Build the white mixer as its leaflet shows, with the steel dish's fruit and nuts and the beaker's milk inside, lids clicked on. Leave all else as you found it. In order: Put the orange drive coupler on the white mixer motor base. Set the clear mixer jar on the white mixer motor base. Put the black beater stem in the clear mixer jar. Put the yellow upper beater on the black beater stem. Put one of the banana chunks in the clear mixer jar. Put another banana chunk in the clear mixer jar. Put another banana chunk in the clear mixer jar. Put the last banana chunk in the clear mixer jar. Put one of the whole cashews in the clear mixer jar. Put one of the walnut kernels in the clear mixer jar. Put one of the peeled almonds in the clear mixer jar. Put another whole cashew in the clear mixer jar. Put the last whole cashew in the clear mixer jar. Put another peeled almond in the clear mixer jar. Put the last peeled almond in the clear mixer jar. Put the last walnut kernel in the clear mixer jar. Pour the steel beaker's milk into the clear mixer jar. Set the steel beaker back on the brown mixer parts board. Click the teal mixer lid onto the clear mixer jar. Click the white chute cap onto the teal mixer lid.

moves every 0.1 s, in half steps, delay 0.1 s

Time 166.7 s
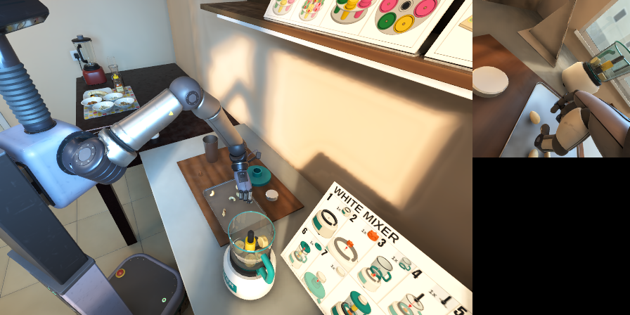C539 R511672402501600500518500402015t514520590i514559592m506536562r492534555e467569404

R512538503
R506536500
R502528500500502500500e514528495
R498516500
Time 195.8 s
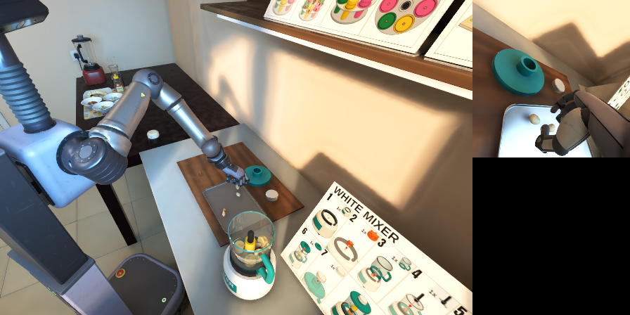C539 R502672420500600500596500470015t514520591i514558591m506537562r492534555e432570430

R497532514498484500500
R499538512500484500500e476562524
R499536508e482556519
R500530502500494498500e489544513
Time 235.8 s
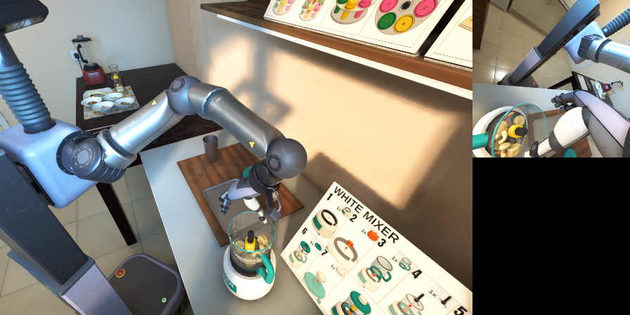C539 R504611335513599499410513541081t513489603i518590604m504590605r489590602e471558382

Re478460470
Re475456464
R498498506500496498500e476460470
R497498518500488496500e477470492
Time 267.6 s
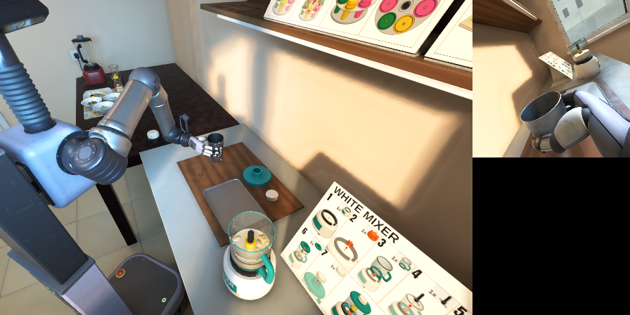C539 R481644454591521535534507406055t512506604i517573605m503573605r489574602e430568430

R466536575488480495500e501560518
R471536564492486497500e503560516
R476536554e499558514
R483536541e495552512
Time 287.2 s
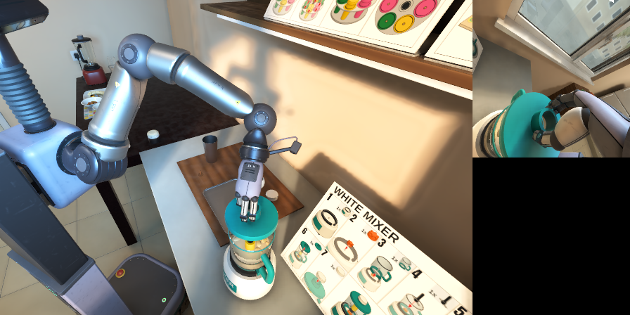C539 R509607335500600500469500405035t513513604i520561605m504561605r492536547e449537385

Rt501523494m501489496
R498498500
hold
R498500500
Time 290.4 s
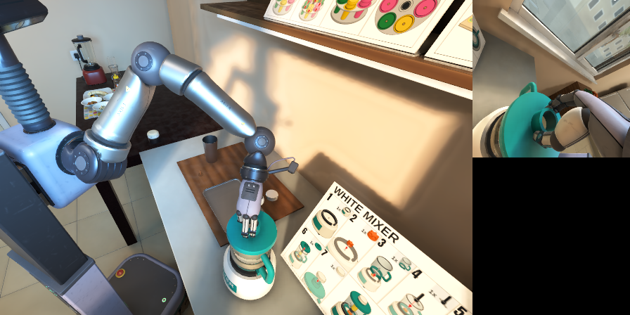C539 R509621334500600499469499405035t512513604i520560605m506561605r492536547e455541385

hold
hold
hold
hold
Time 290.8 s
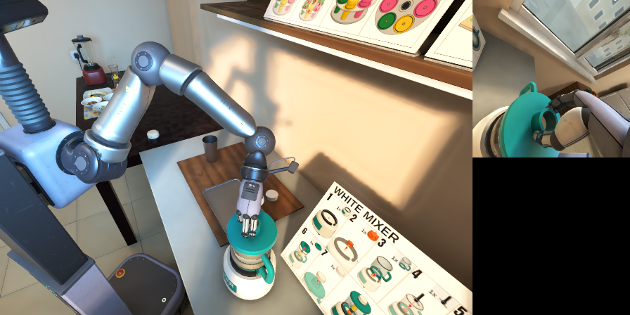C539 R509621334500600500469500405035t513513604i520560605m506561605r492536547e455541385

hold
R500504502t503528493i498486497m499487496
R500508500t504535488i498482495m499483494
R498512500t505536487m499482493
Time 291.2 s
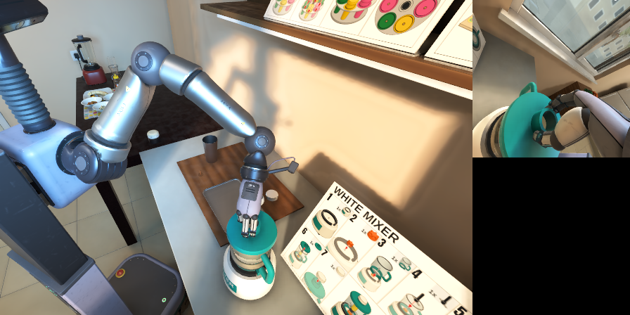C539 R509621335500600499469500405035t512514604i520560605m505561605r492536547e455541385

R498514500t505536487
R498516500i498482494
R500518500
R500520500
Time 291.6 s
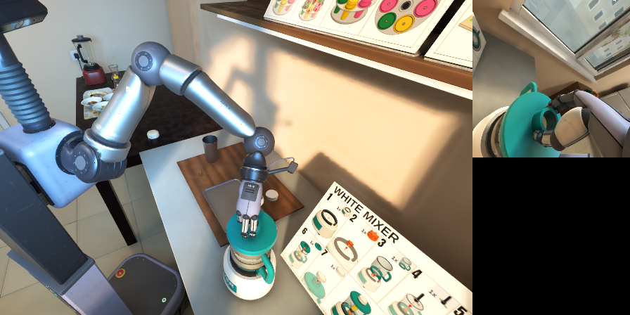C539 R509621334501600499469499405034t513514604i521560605m504560604r492536547e455542385

R500518502
R500510502
R500502502
R500498500
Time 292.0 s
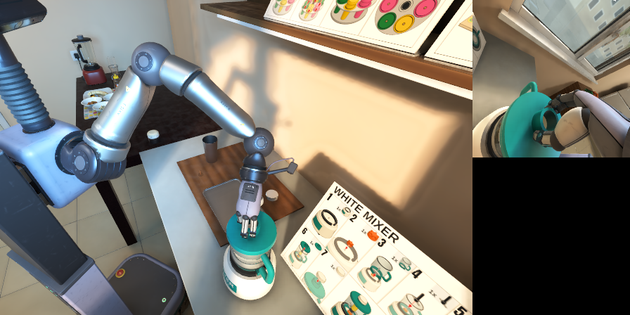C539 R509621334500600499469499405034t513514604i521560605m504560604r492536547e455542385

R500496502
R500496502
hold
hold
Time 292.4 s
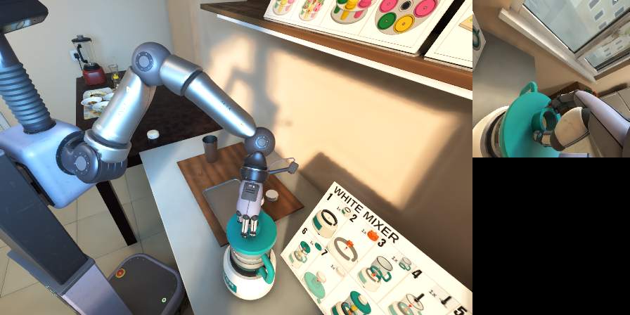C539 R509621334500600500469500405034t513514604i521560605m504560605r492536547e455541385

hold
hold
hold
hold
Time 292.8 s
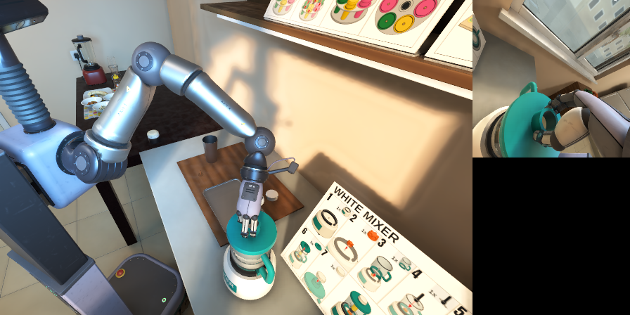C539 R509621334500600500469500405034t513514604i521560605m504560605r492536547e455541385

hold
hold
hold
hold
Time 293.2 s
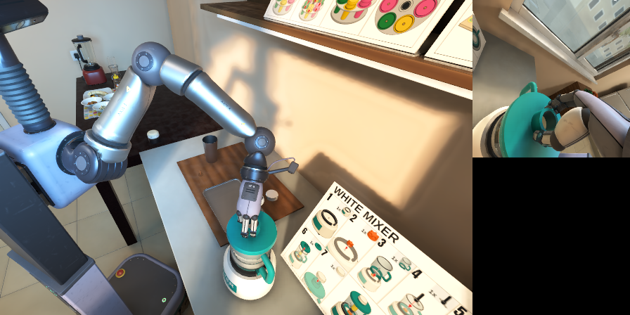C539 R509621335500600499469500405034t513514604i521560605m504560605r492536547e455541385

hold
hold
hold
hold
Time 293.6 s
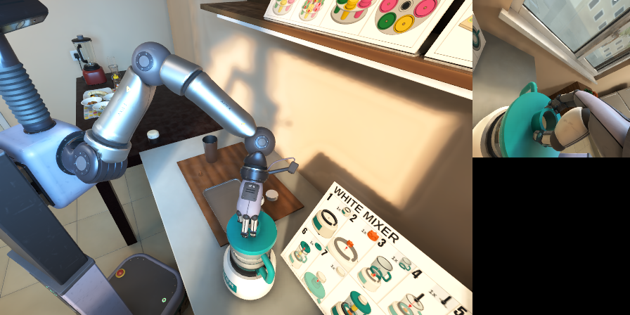C539 R509621335500600499469500405034t513514604i521560605m504560605r492536547e455541385

hold
hold
hold
hold
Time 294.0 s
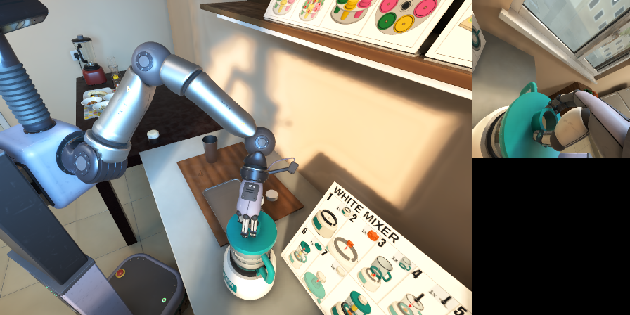C539 R509621335500600499469500405034t513514604i521560605m504560605r492536547e455541385

hold
hold
Rt506537487i497481494m500483494
hold
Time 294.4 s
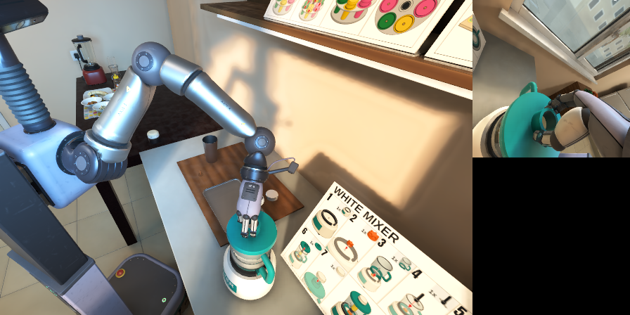C539 R509621335500600499469500405034t513514604i521560605m504560605r492536547e455541385

hold
hold
hold
hold
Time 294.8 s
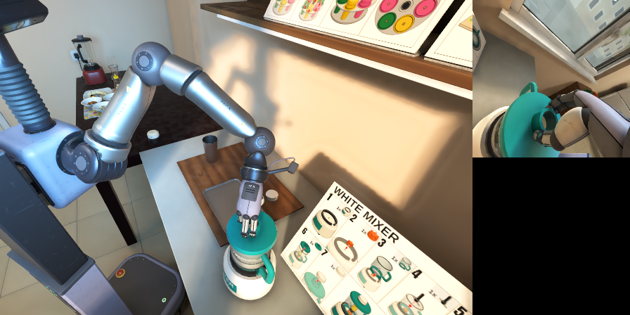C539 R509621335500600499469499405034t513514604i520560605m504561605r492536547e455541385

hold
hold
hold
hold
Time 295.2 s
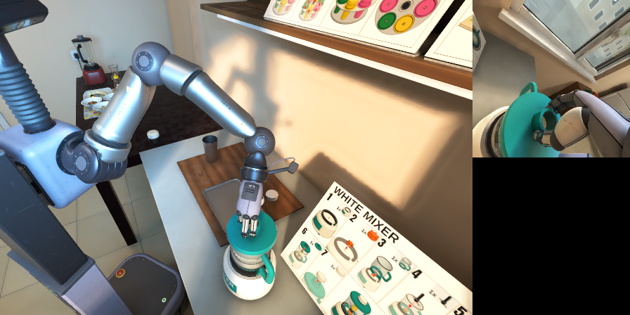C539 R509621335500600499469499405034t513514604i520560605m504561605r492536547e455541385

hold
hold
hold
hold
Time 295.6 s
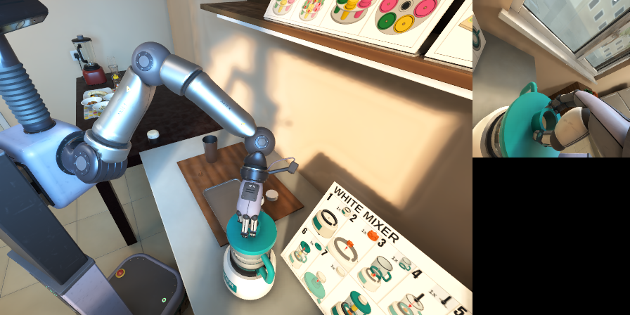C539 R509621335500600499469499405034t513514604i520560605m504561605r492536547e455541385

hold
hold
hold
hold
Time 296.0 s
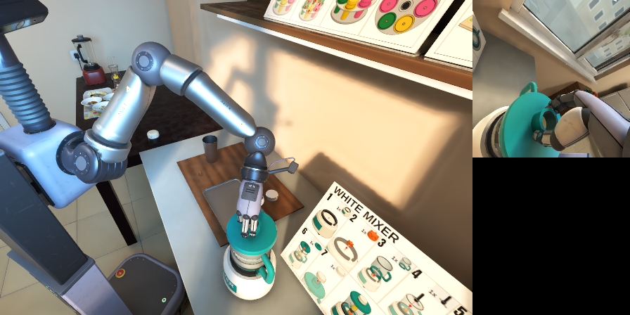C539 R509621335500600499469499405034t513514604i520560605m504561605r492536547e455541385

hold
hold
hold
Rt503521495i498489497m501490497
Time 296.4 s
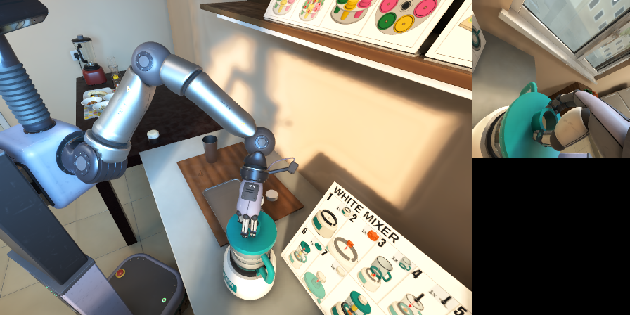C539 R509621335500600499469499405034t513514604i520560605m504561605r492536547e455541385

R500498502500498500500t500502500i500499500m500499500
Rt500499500i500501500m500501500
R498494502500496500500t500498500i500502500m499502500
R498476502t500497500i500503500m500503500
